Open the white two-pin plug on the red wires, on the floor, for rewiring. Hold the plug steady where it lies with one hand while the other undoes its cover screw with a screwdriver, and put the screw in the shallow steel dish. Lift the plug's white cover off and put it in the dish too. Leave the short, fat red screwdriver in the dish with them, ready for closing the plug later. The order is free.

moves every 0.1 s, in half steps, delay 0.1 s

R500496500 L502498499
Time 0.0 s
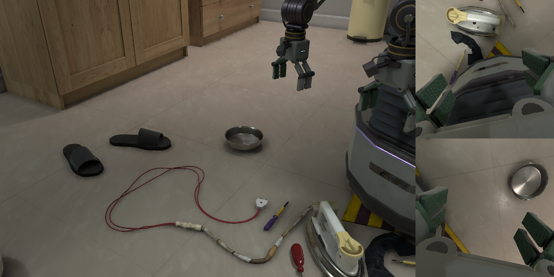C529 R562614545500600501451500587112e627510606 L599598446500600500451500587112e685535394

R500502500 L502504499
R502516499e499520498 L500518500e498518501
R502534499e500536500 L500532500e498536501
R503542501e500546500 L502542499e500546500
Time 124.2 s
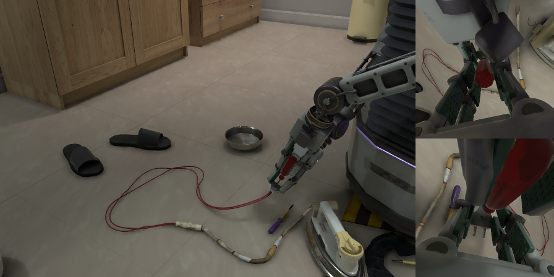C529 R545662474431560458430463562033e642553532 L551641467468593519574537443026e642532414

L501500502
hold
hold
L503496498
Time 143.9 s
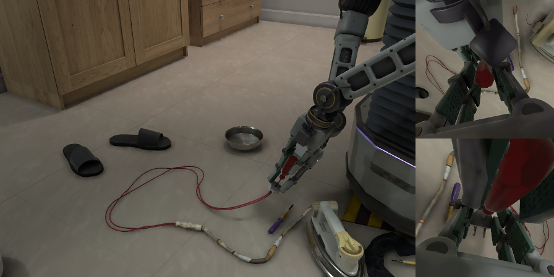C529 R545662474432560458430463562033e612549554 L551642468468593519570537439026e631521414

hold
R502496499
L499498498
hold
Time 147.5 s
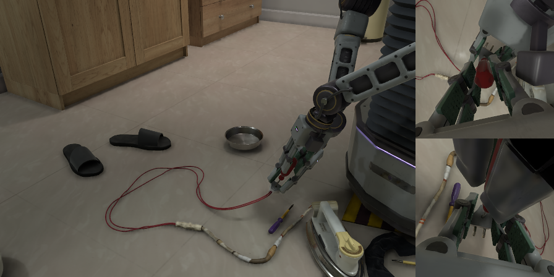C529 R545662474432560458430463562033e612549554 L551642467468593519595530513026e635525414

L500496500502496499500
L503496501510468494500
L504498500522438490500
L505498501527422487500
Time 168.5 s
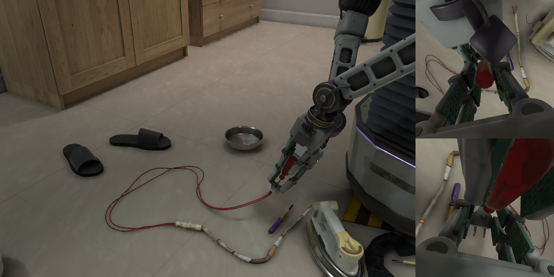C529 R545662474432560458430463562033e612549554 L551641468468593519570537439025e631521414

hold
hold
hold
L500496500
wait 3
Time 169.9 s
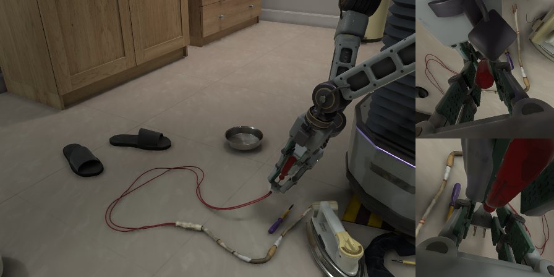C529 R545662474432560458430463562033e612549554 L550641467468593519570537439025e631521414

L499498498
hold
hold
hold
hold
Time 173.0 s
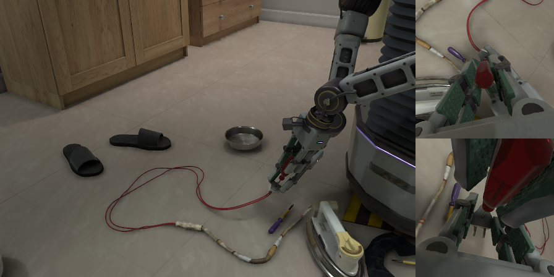C529 R545662474432560458430463562033e612549554 L551642468468593519467470590024e642531415

L499496503524434489500e497498502
L500492500517454493500
L503488501506480499500
L502488499499506503500
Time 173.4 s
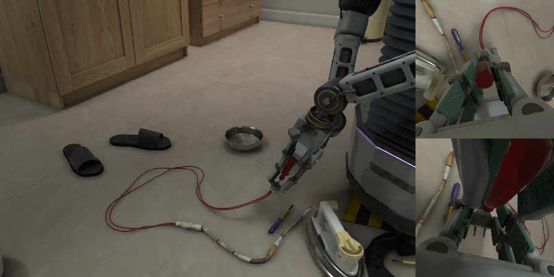C529 R545662474431560458430463562033e612549554 L551642468468593519426463556024e641531415

L502494496492526507500
L502494499483550510500
L502496499476572514500
L502496499472582516500
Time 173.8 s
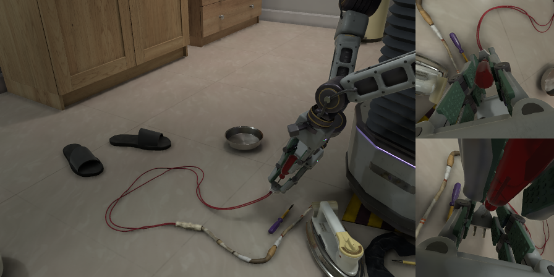C529 R546662474432560458430463562033e612549554 L552641468468593519439464571024e641530412

L503498498470584517500
L503496498471584519500
L503498498471582519500
L499496498472582516500e479482500
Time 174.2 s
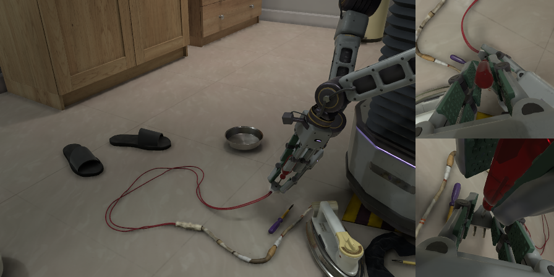C529 R545662474432560458430463562033e612549554 L552641468468593519489477597024e638528411

L500496500472584516500
L499496498470584517500
L502496499471582519500e486482503
L501496497473580518500
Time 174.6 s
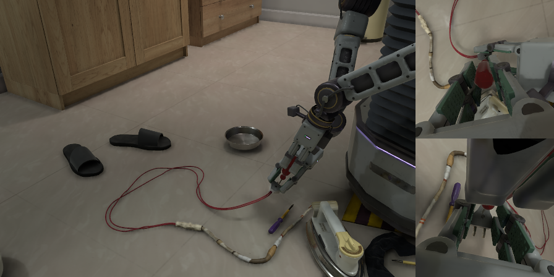C529 R545662474432560458430463562033e612549554 L552641467468593519557502582024e635524411

L499496498472580516500
L500496500472580516500
L500496500473580518500e487486505
L499496498473580518500
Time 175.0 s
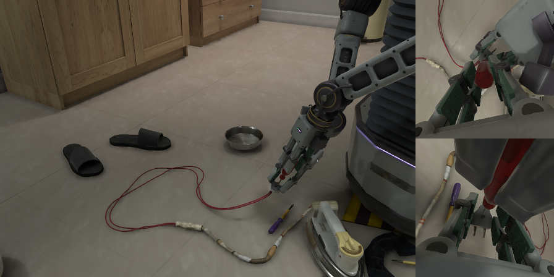C529 R545662474432560458430463562033e612549554 L551641467468593519591524533024e632521412

L498494501472580516500
L498494501472580516500
L500496500473576518500
L500498500480562514500
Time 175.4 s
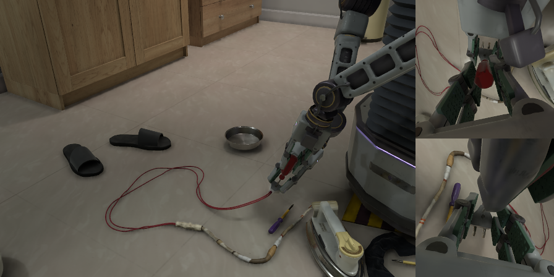C529 R545662474432560458430463562033e612549554 L551640467468593519589536471024e630519413

L498498501486544508500e507512505
L501498502491522505500
L503500501e511514503
L500498500
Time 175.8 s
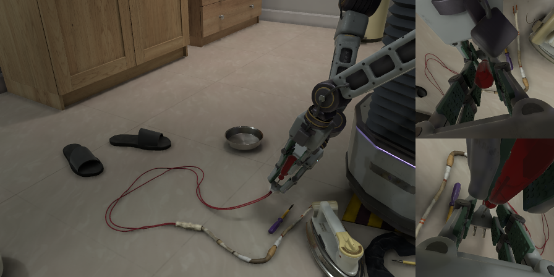C529 R545662474432560458430463562033e612549554 L550641467468593519571536439024e630519414

hold
L503498501
L503496501500502500500
L504496502
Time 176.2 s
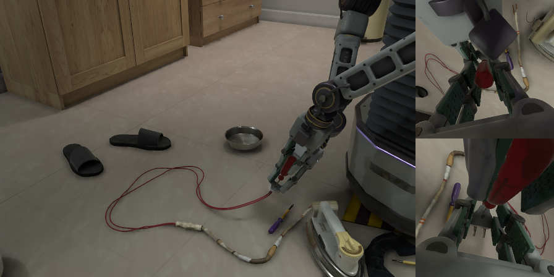C529 R545662474432560458430463562033e612549554 L550641467468593518570537439024e631521414

hold
L501498502
hold
L500498500
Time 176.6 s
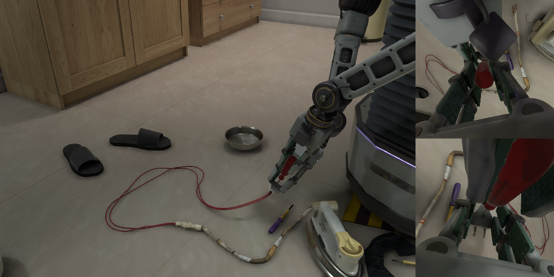C529 R545662474432560458430463562033e612549554 L551641468468593519570536438024e631521414

L499500498
hold
hold
hold
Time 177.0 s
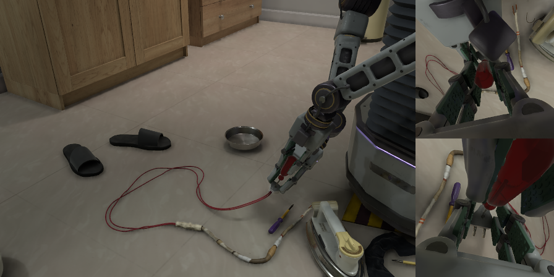C529 R545663474432560458430463562033e612549553 L550641468468593519570536438024e631521414

L502496499
L501496497
hold
hold
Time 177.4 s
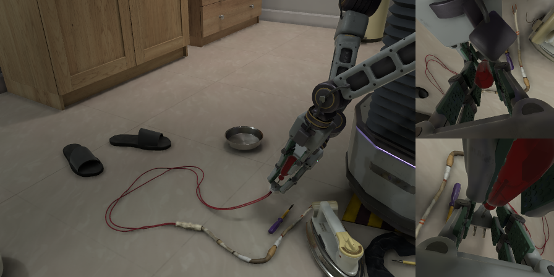C529 R545662474432560458430463562033e612549554 L550641467468593519570536438024e631521414

hold
L501496497
hold
hold
hold
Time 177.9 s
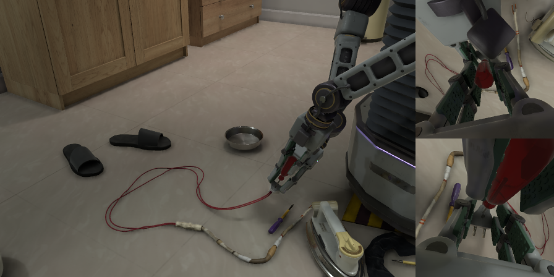C529 R545662474432560458430463562033e612549554 L550641467468593519570536439024e631521414

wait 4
L499498498
hold
hold
hold
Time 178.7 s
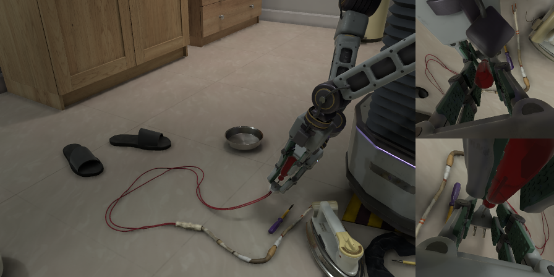C529 R545662474432560458430463562033e612549554 L550641467468593519570536438024e631521414

hold
L499496498
hold
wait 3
L503498501
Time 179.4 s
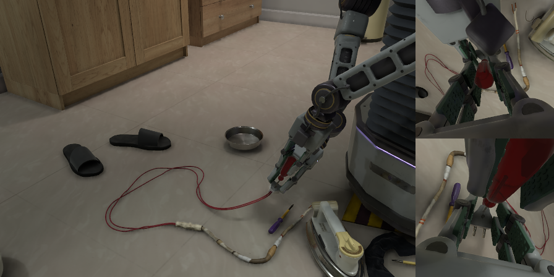C529 R545662474432560458430463562033e612549554 L550641467468593519570536438024e631521414

hold
hold
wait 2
L503496501
hold
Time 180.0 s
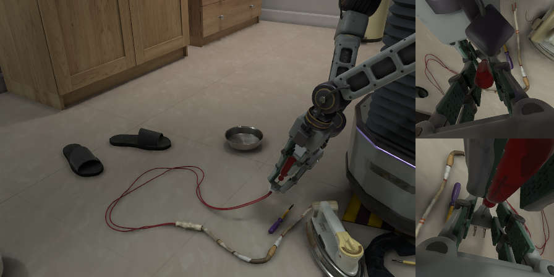C529 R545662474432560458430463562033e612549554 L550641467468593519570536438024e631521414

hold
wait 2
L501498502
hold
hold
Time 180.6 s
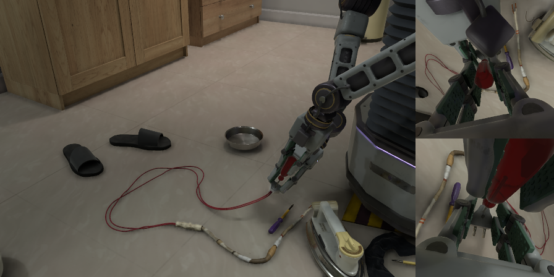C529 R545662474432560458430463562033e612549554 L550641467468593519570536438024e631521414

L503496501
hold
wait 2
L503498501
hold
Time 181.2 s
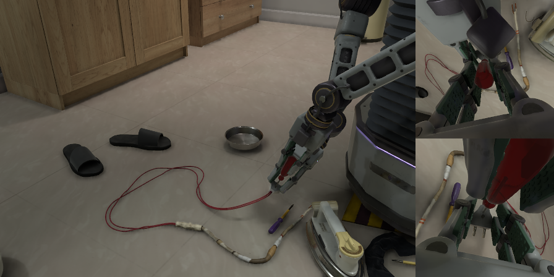C529 R545662474432560458430463562033e612549554 L550641467468593519570536438024e631521414

hold
L503496501
hold
L503496501
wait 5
